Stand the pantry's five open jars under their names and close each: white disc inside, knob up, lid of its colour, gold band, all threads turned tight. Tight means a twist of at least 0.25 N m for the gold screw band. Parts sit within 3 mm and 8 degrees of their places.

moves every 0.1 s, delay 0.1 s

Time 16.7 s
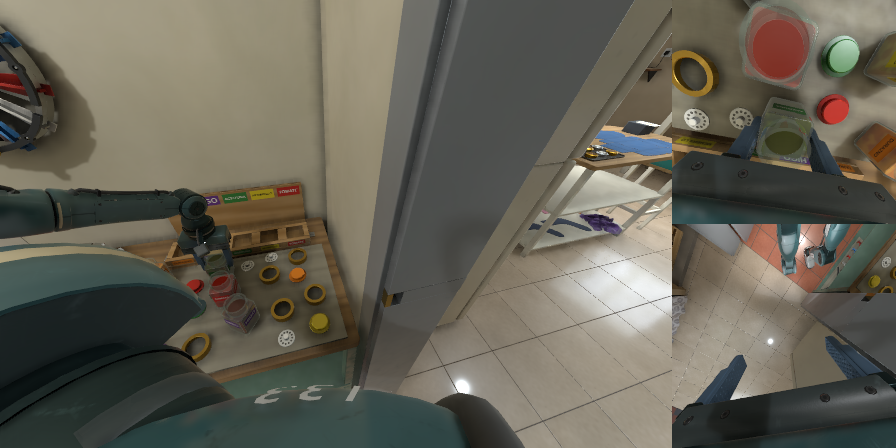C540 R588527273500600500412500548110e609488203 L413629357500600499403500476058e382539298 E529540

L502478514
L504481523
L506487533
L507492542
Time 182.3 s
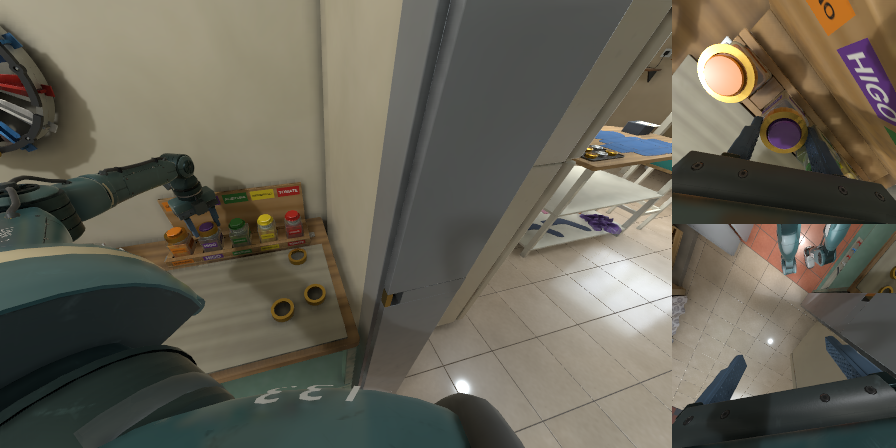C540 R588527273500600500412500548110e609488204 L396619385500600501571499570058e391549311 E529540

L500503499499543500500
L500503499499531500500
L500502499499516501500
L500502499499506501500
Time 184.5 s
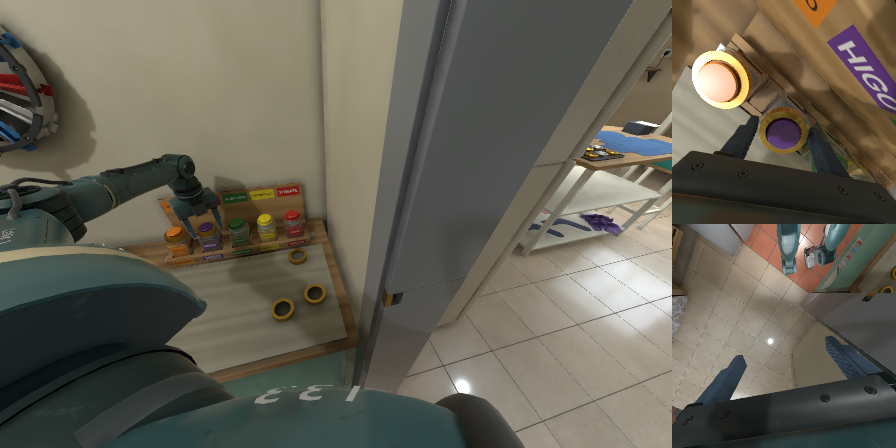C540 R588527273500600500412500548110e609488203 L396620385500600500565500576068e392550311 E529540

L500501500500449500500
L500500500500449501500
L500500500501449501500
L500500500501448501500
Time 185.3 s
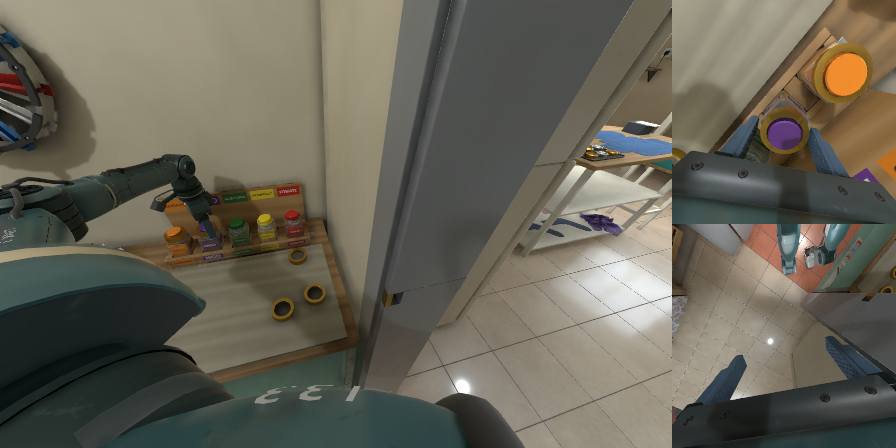C540 R588527273500600500412500548110e609488203 L396620385500600500425500566068e392549312 E529540

L501500500500449501500
L501500500500449500500
L500500500500449500500
L499500500500449501500
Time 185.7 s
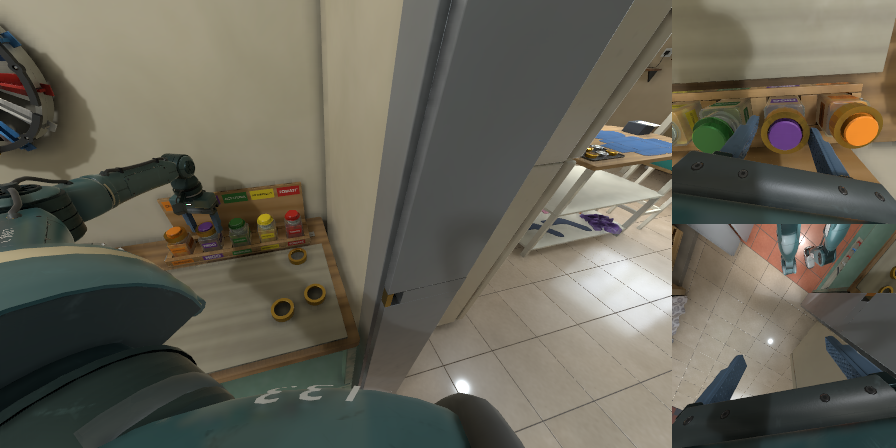C540 R588527273500600500412500548110e609488203 L396619385500600499400500494068e392549311 E529540

L500500500501449501500
L500500500501449501500
L500500500500449500500
L500501500500449500500
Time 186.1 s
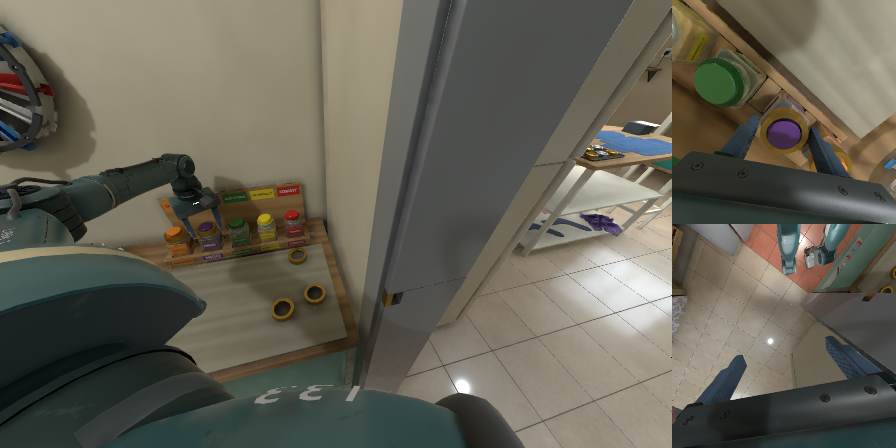C540 R588527273500600500412500548110e609488203 L396619385500600500426499432068e392549311 E529540

L500500500501449501500
L500500500501449501500
L500500500500450501500
L500500500500458500500
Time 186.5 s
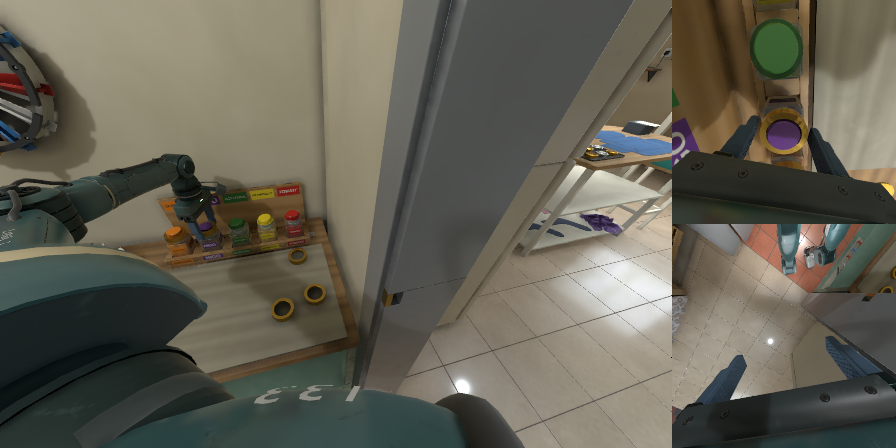C540 R588527273500600500412500548110e609488203 L396620385500600499505499400068e392550311 E529540

L500500500501468500500e499497500
L500500500500481501500
L500500500500493500500
hold
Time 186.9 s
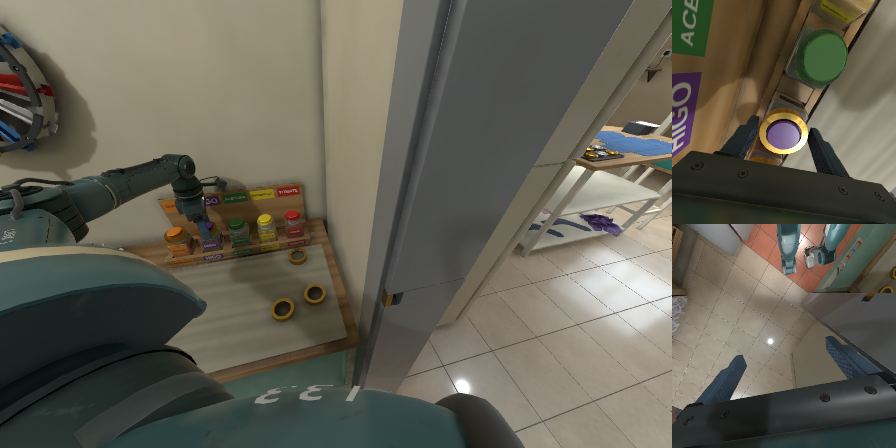C540 R588527273500600500412500548110e609488203 L396620385500600499544499410068e392550312 E529540

hold
L500500500500501500460
L500500500500501500460
L500500500500500500460
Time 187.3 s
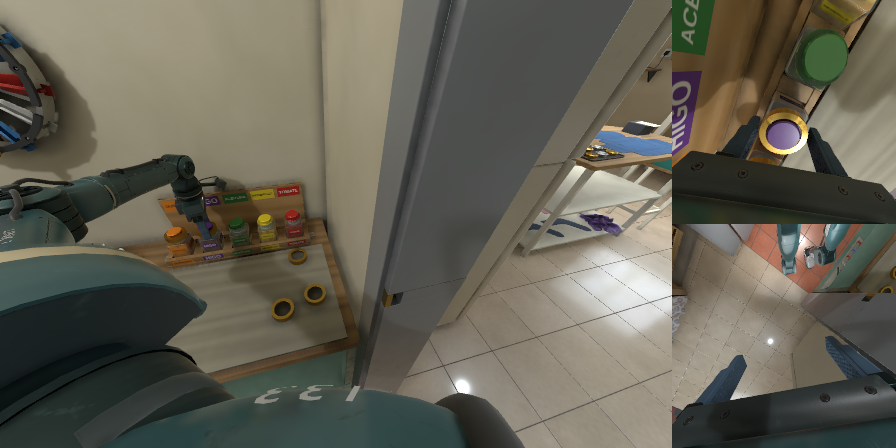C540 R588527273500600500412500548110e609488203 L396620385500600499544499410066e392550311 E529540

L500500500500500500490
L500500500500501500490
L500500500500509500490
L500500500500520500500
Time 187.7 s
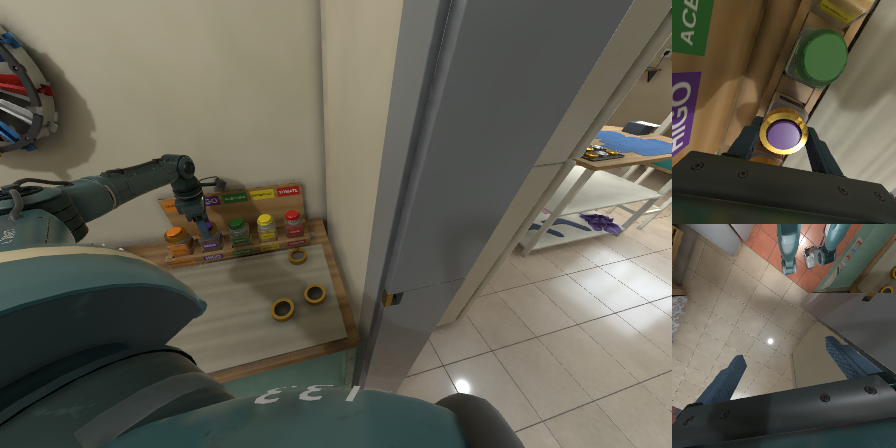C540 R588527273500600500412500548110e609488203 L396620385500600499543499410058e392550311 E529540

L500500500500533500500
L500500500500544499500
L500500500499549499500
L501501500499551499500
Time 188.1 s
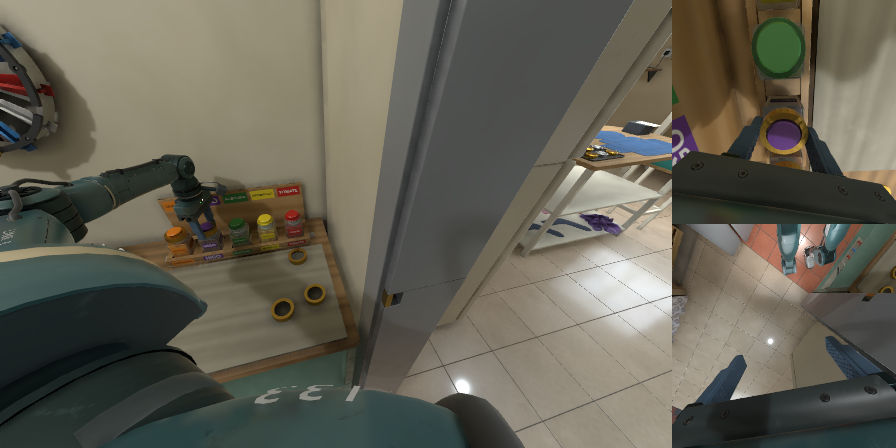C540 R588527273500600500412500548110e609488203 L396620385500600500498500400058e392550311 E529540

L501501500500551499500
L500501500500550499500
L500501500499550499500
L501501500499551499500
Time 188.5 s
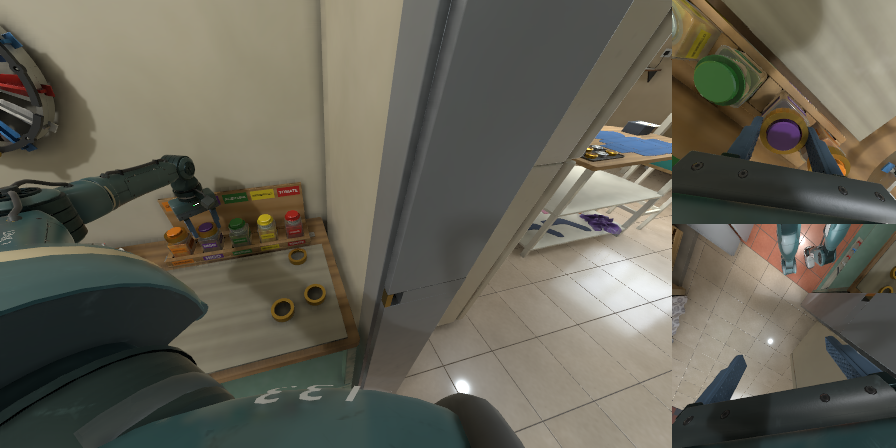C540 R588527273500600500412500548110e609488203 L396620385500600500422500437058e392550311 E529540

L501501500499551499500e501497502
L501501500499551499500
L501500501500550499500
L501501500500551499500
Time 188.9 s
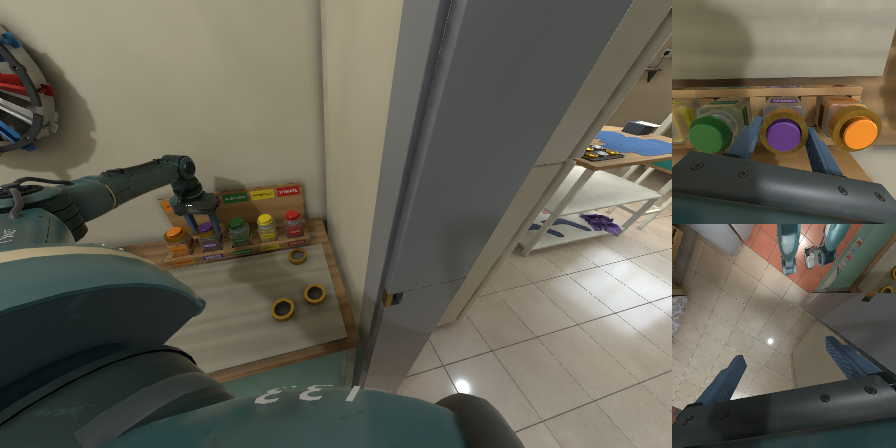C540 R588527273500600500412500548110e609488203 L396620385500600499400500509058e392549312 E529540

L500501500499551499500
L500500500499550499500
L501501500499550499500
L501501500499551499500
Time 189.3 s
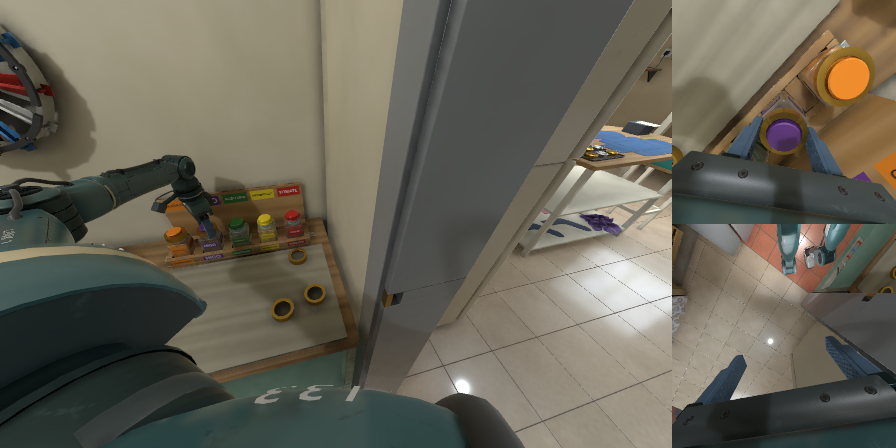C540 R588527273500600500412500548110e609488203 L396620385500600500435500576058e392550311 E529540

L501501499499550499500
L500501499499551499500
L500501499498551499500
L500501499498550500500
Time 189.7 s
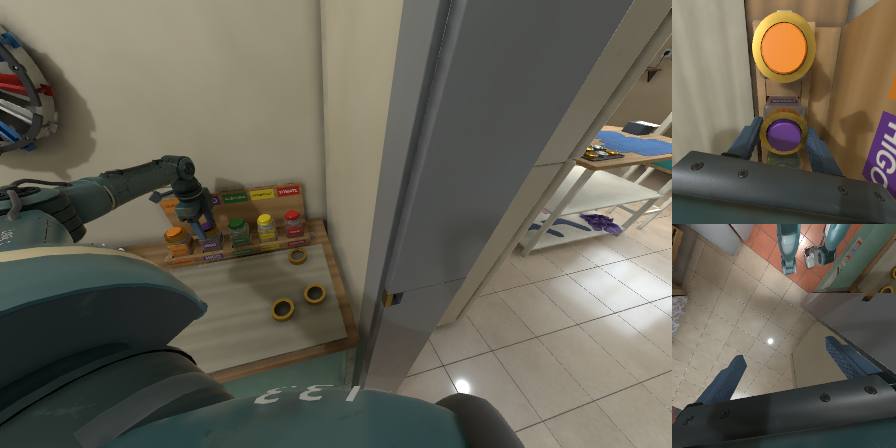C540 R588527273500600500412500548110e609488203 L396620385500600501506499600058e391550311 E529540

L500501499499551500500
L500501499499550500500
L500501499498542500500
L500501499498532500500e502498503
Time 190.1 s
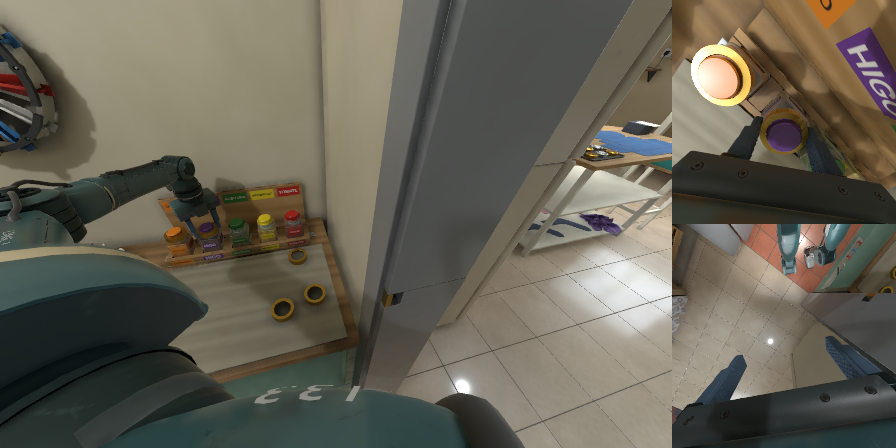C540 R588527273500600500412500548110e609488203 L396621385500600500573500568058e391550311 E529540

L499501500499522500500
L499501500500514500500
L500501500500508501500
hold
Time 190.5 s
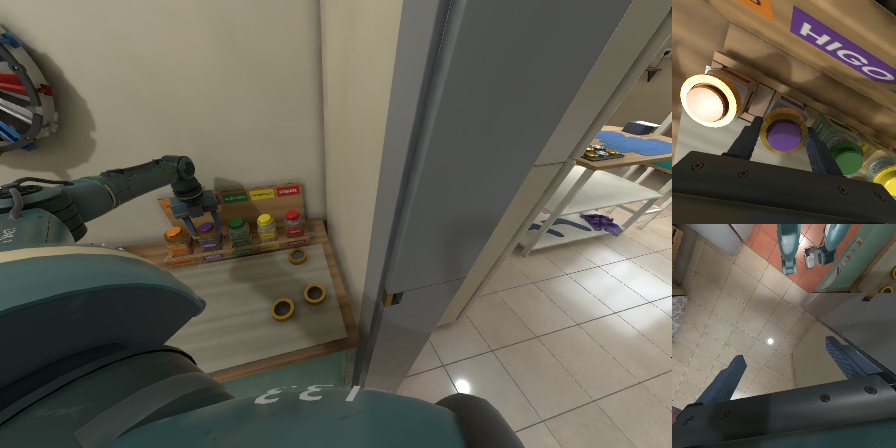C540 R588527273500600500412500548110e609488203 L396621385501600500589499545058e392549311 E529540

hold
L500500500500502501515
hold
hold
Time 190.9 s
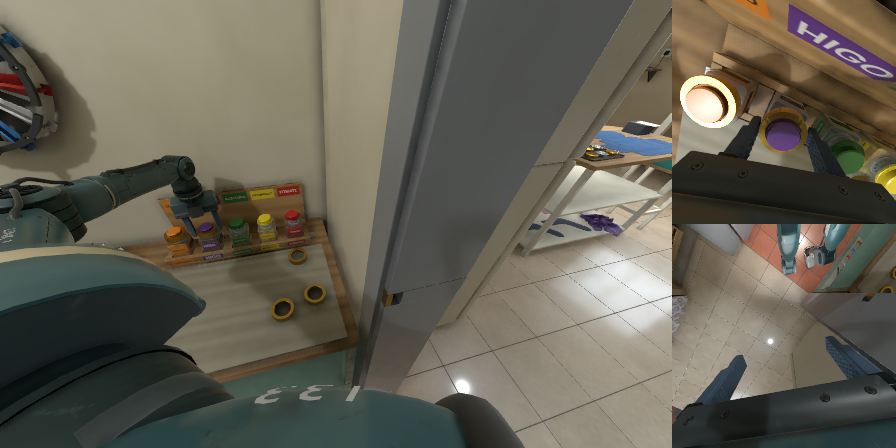C540 R588527273500600500412500548110e609488203 L396621385500600500590500544067e392549311 E529540

hold
L500495499500499500500
L503483498500494500500
L509475494500487500500
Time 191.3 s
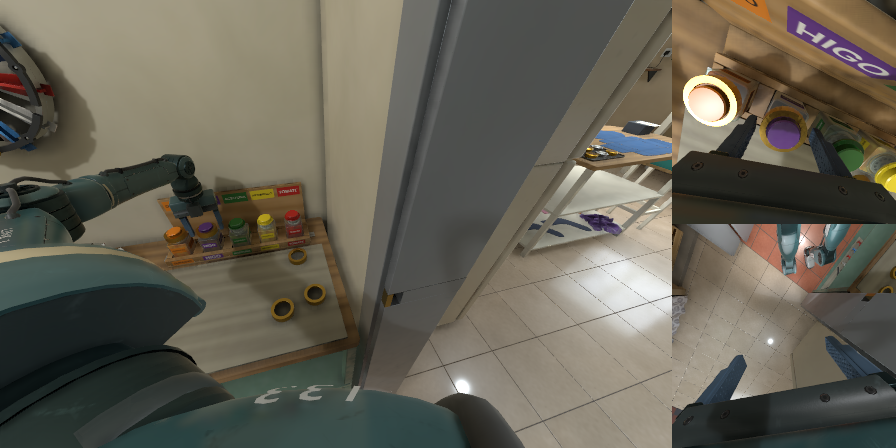C540 R588527273500600500412500548110e609488203 L396619384500600500589500545073e392549311 E529540

L517477486500479500500
L527487477500471500500
L536500469500463501500
L541509465500459501500
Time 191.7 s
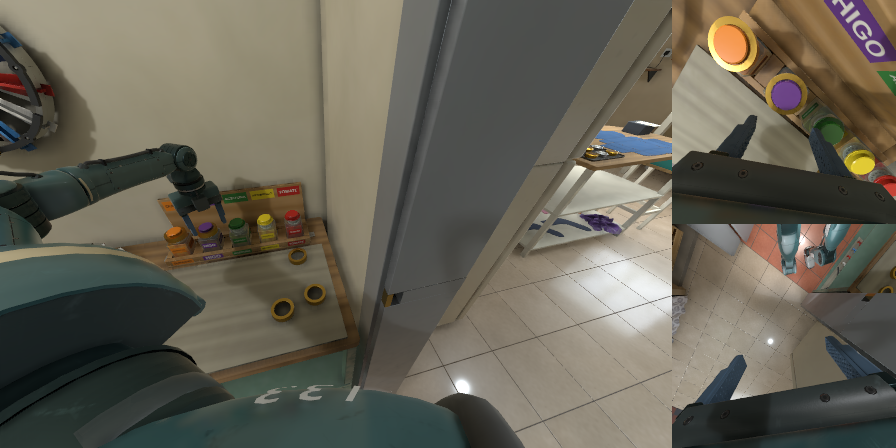C540 R588527273500600500412500548110e609488203 L406611377500600500567500574073e387544306 E529540

L543513464501457500500
L544515463501455500500
L544515463500456500500
L545515463500456500500
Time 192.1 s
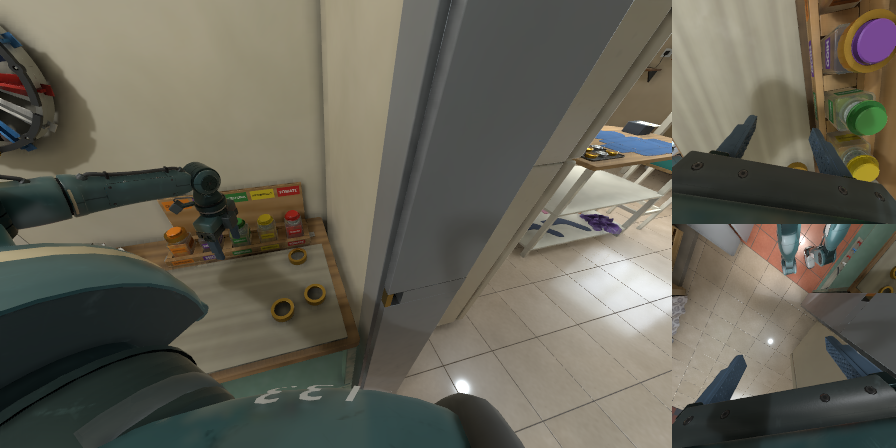C540 R588527273500600500412500548110e609488203 L425617361499600500508500600073e384541301 E529540

L544515463501455500500
L543515464501456500500
L544515463500455500500
L543515464500456500500
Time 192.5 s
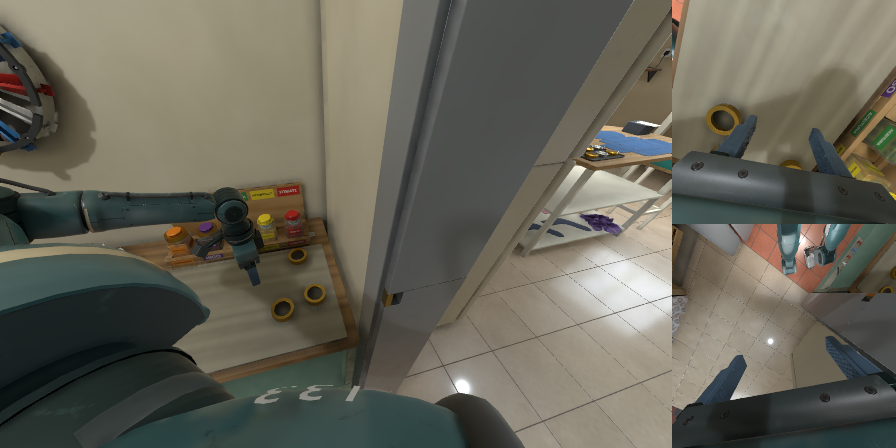C540 R588527273500600500412500548110e609488203 L445623344499600500444499583073e385544304 E529540

L542516465501457500500
L536516470501463499500e516520515
L525515479500475499500
L514512489500487500500
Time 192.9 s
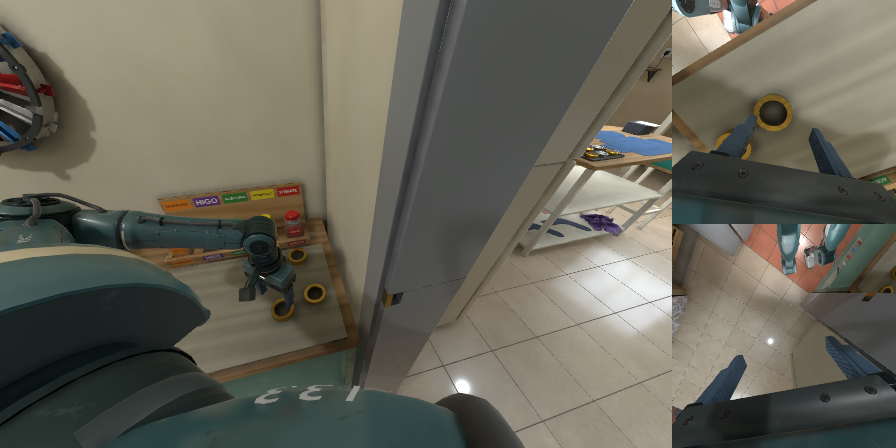C540 R588527273500600500412500548110e609488203 L462630330499600500408499538073e392553310 E529540

L505507495500495500500
hold
hold
hold
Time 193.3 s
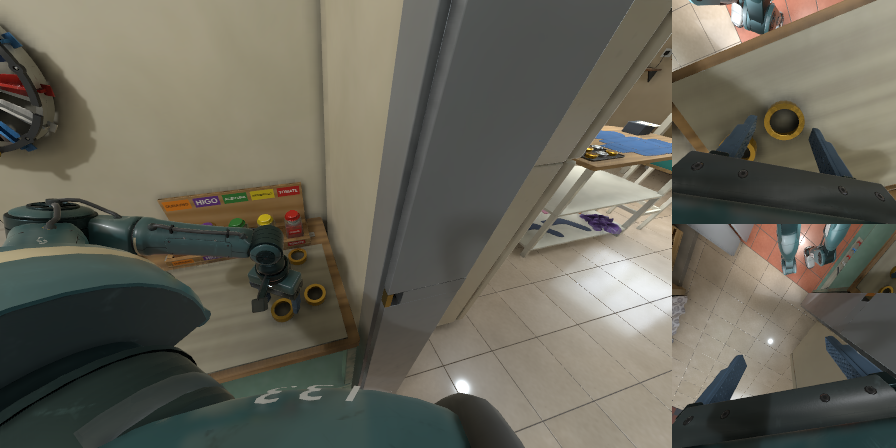C540 R588527273500600500412500548110e609488203 L464633328499600500405499531073e394556312 E529540

hold
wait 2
L500508500
L499516499
L499517499
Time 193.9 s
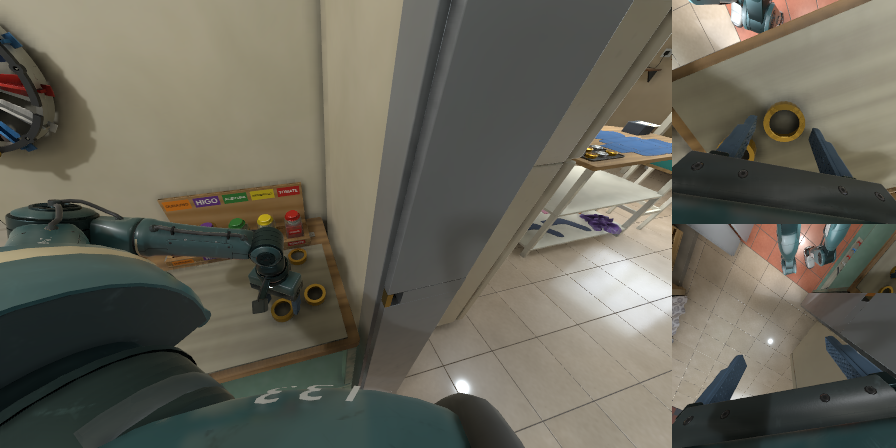C540 R588527273500600500412500548110e609488203 L464635328499600500405499531073e394557312 E529540

L499513500
L500507500
hold
hold
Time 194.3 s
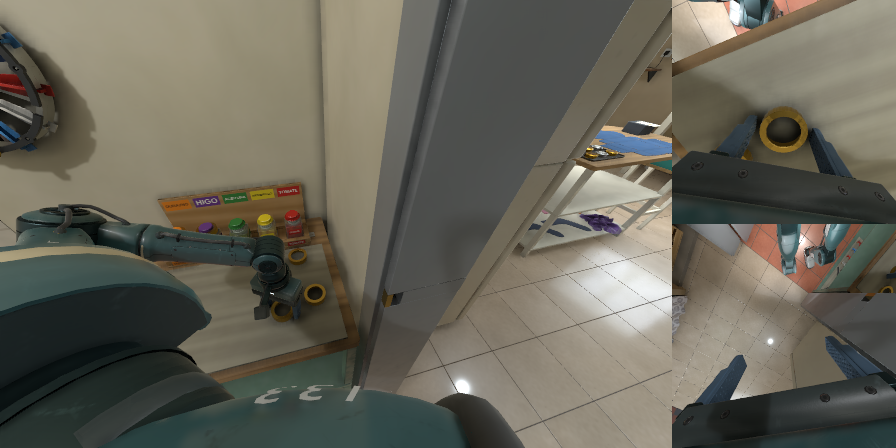C540 R588527273500600500412500548110e609488203 L464640328499600500405499531073e395559312 E529540

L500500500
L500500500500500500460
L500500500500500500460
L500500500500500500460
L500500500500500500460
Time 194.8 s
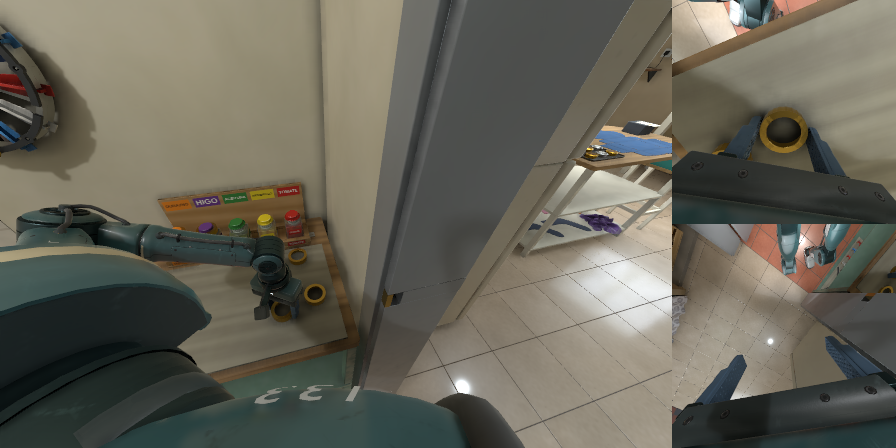C540 R588527273500600500412500548110e609488203 L464640328499600500405499531059e395559312 E529540

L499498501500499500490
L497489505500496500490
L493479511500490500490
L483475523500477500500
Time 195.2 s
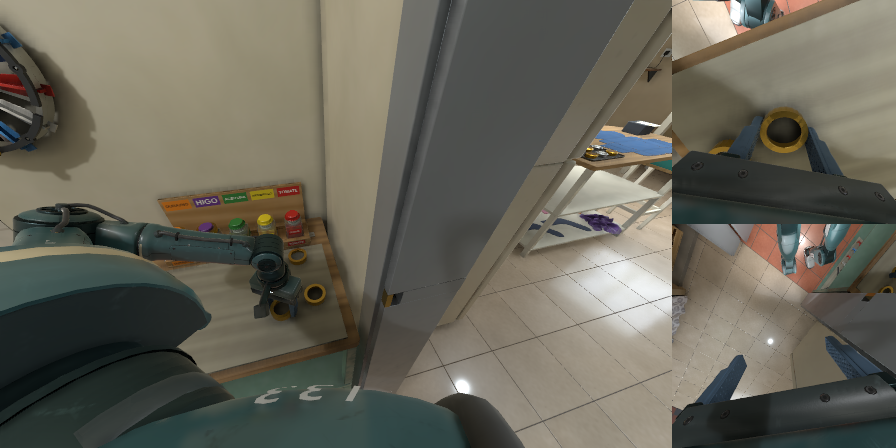C540 R588527273500600500412500548110e609488203 L463638329499600500404499529058e394558312 E529540

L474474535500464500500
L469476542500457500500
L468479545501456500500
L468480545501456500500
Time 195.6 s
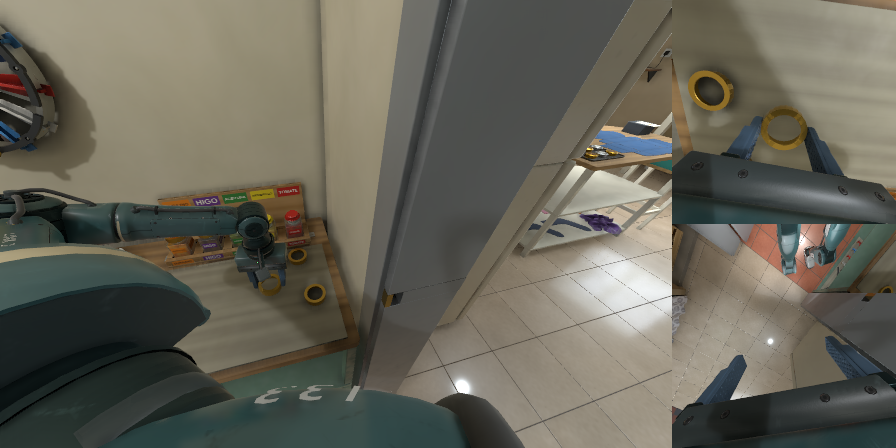C540 R588527273500600500412500548110e609488203 L453626343500600499402499480059e390550309 E529540

L467480546501456501500
L468480545501456501500
L468480545501456501500
L468480545501456501500
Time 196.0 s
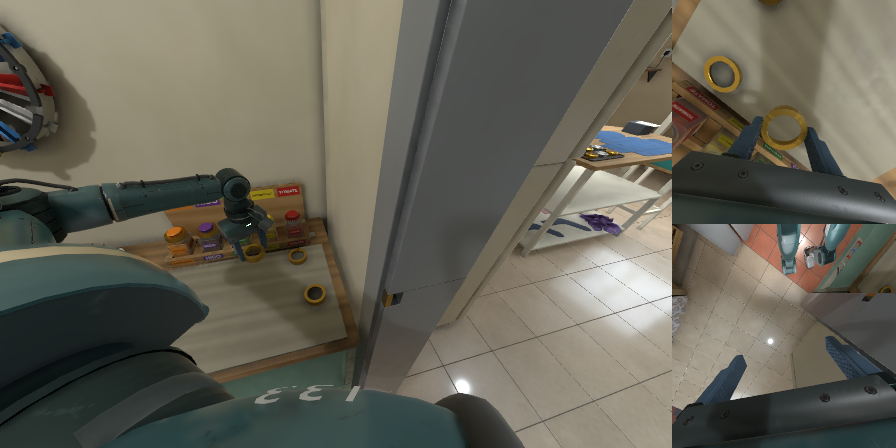C540 R588527273500600500412500548110e609488203 L438618363500600499437499422058e389548308 E529540

L468481544501456501500
L468486543501458501500e515505516
L471492539501463501500
L480502528501475501500
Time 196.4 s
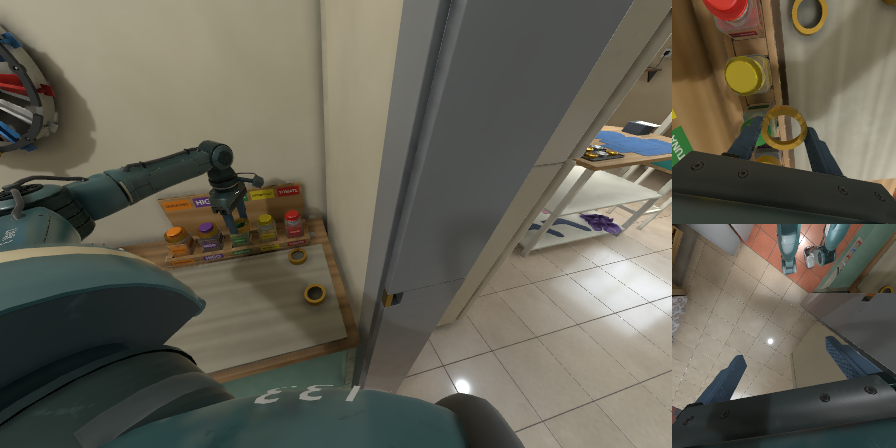C540 R588527273500600500412500548110e609488203 L424610382500600499499499400058e394550314 E529540

L490510515501487501500
L496508507
hold
L500501500
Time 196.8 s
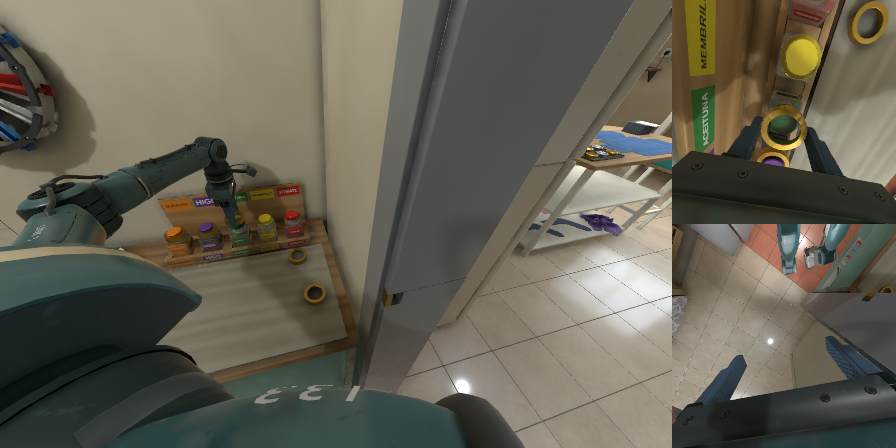C540 R588527273500600500412500548110e609488203 L418611391500600499525499403058e399552318 E529540

L500500500500500500500
hold
L500500500
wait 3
L499501500501500498500
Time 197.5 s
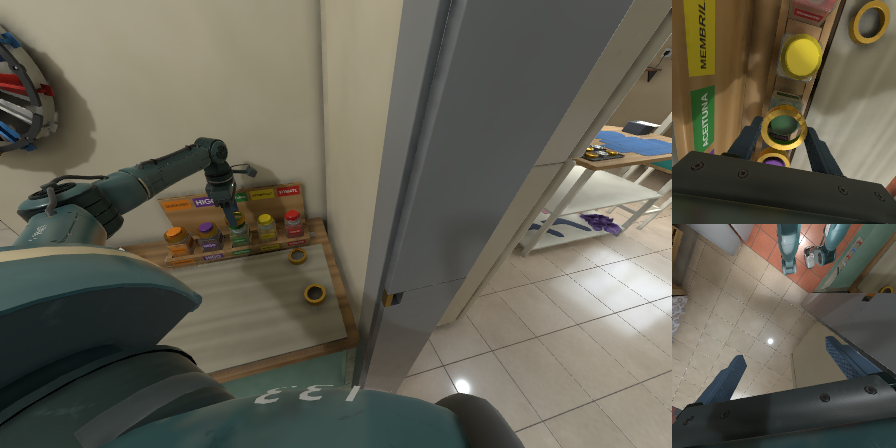C540 R588527273500600500412500548110e609488203 L418612391500600500525500403058e399552318 E529540

L499503500
L500504499
L501505499
L500506500
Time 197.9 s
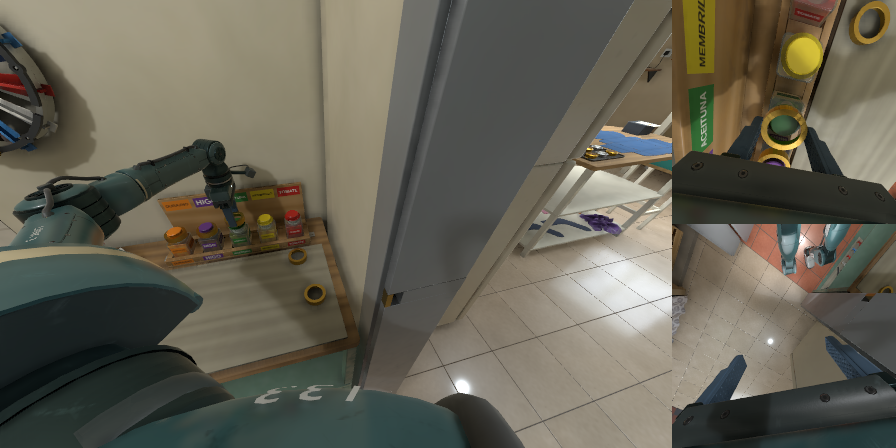C540 R588527273500600500412500548110e609488203 L418613391502600500525500403058e398552317 E529540

L500506500
L500506500
L500506500
L500506500
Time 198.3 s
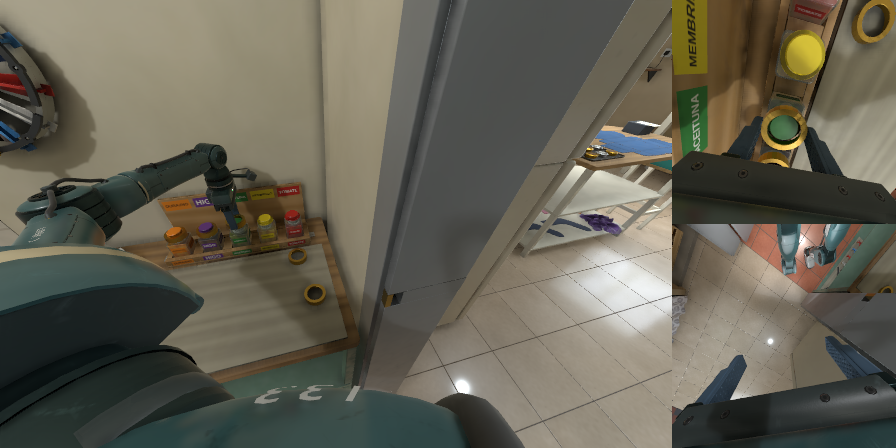C540 R588527273500600500412500548110e609488203 L418615391502600500525500403058e398553317 E529540

L500505500
L500504500
hold
L500500500
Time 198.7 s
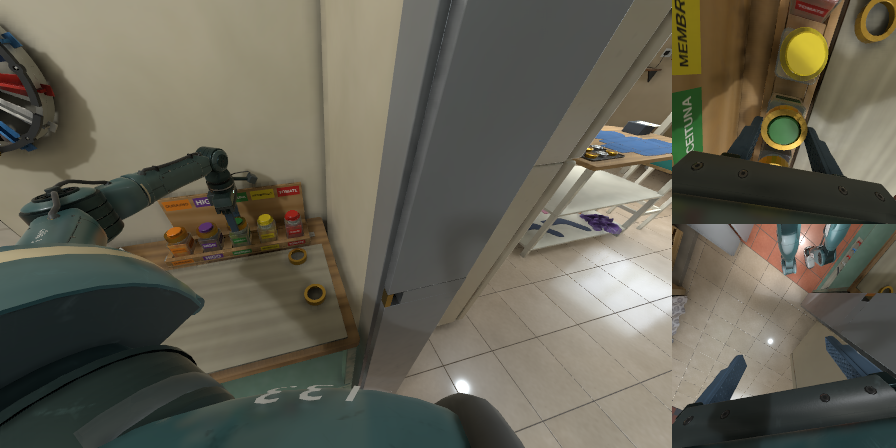C540 R588527273500600500412500548110e609488203 L418617391502600500525500403058e399554318 E529540

hold
hold
hold
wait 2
L500501500500511500500
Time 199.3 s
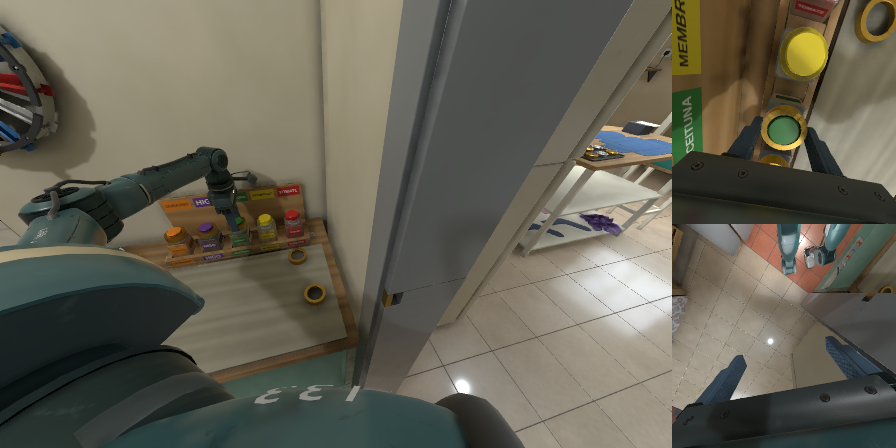C540 R588527273500600500412500548110e609488203 L418617391502600501525500403058e399554317 E529540

L500501500500524500500
L500501500500536500500
L500501500500546500500
L500501499500550500500
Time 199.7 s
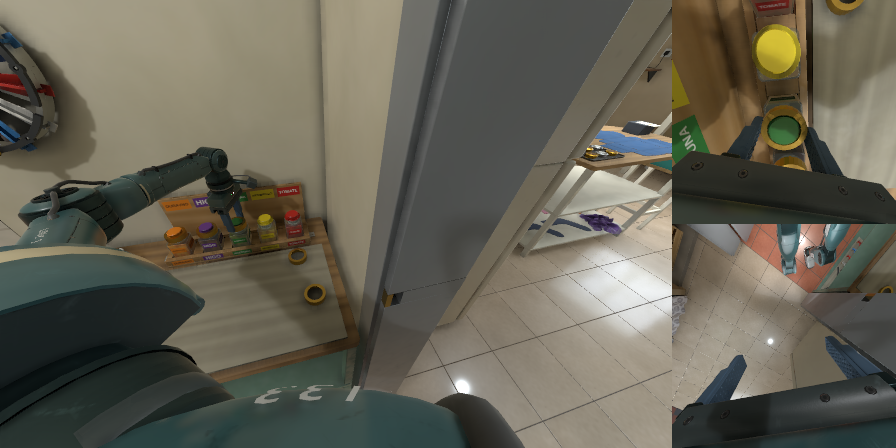C540 R588527273500600500412500548110e609488203 L418617391502600501483501402058e398554317 E529540

L500501499500550500500
L499501499500551500500
L499501499500552500500
L499502499500551500500
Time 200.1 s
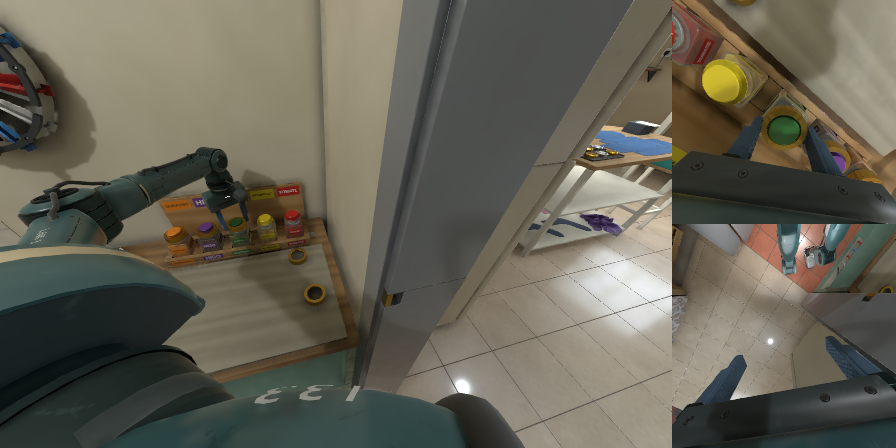C540 R588527273500600500412500548110e609488203 L418617390502600501419502442058e398554317 E529540

L499502499500551500500
L499502499501551500500e498496499
L498502500501551500500
L498502500500551500500
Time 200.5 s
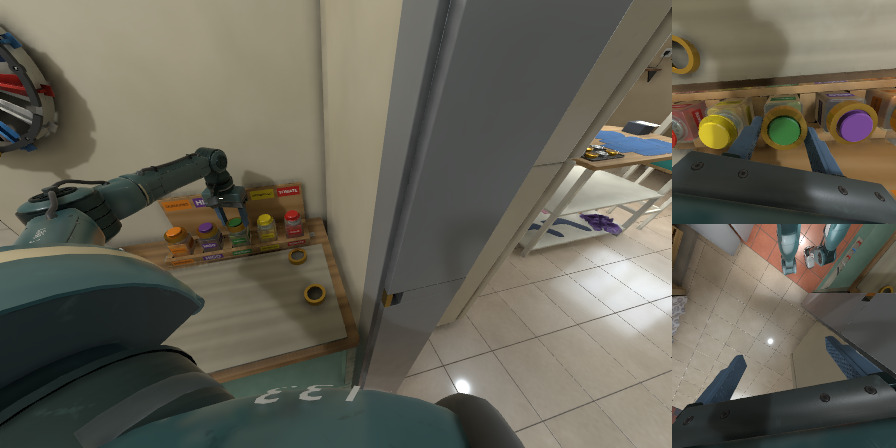C540 R588527273500600500412500548110e609488203 L417617390502600501401502515058e398554317 E529540

L499502500500551501500
L499502500501551501500
L498502500501551500500
L498502501501551500500
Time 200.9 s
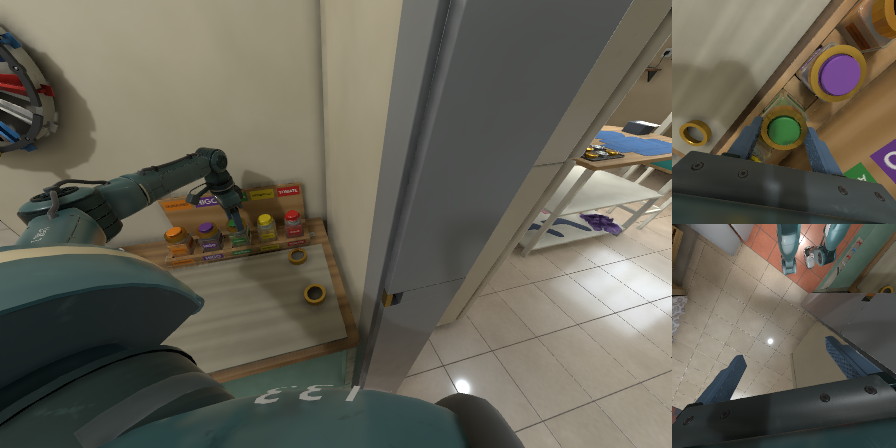C540 R588527273500600500412500548110e609488203 L417618390502600500440501580058e398554317 E529540

L498502501501551501500
L498502501501551501500
L498502502501551500500e500497501
L498502502501551500500
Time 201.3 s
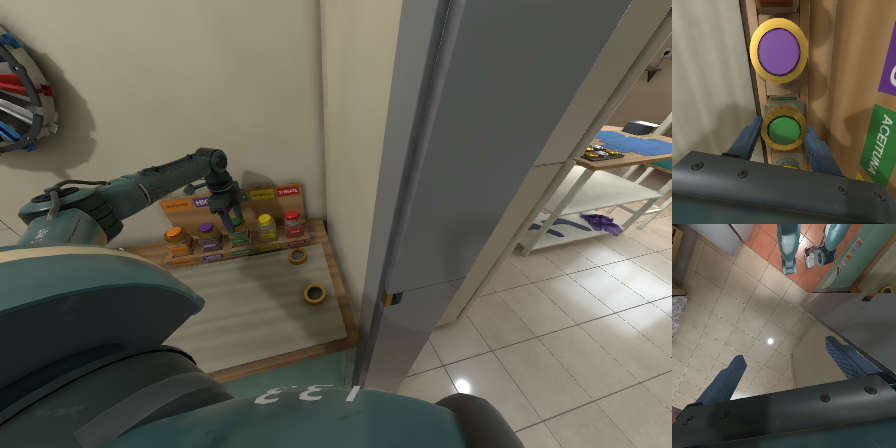C540 R588527273500600500412500548110e609488204 L417618390502600500514500599058e398554318 E529540

L499502502501550500500
L499502502501550500500
L499502502501551500500
L499502502502551500500
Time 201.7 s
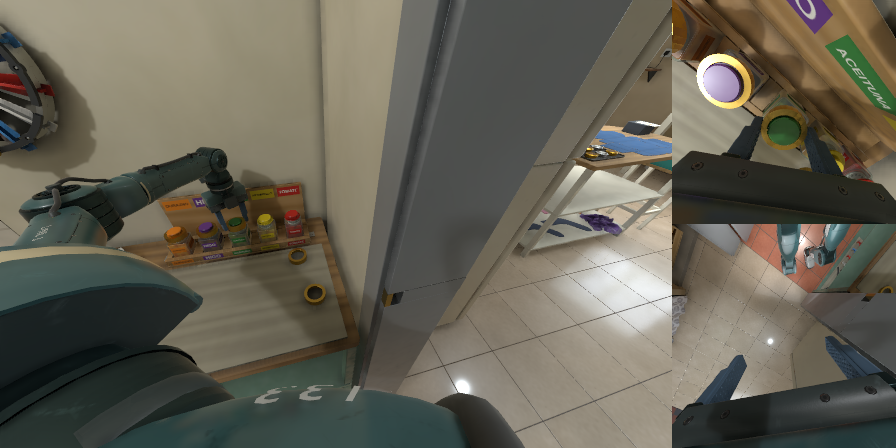C540 R588527273500600500412500548110e609488204 L417617391502600500579499561058e399553318 E529540

L500502502502549500500
L500502502501540500500
L500502502501530500500
L499502501501516500500
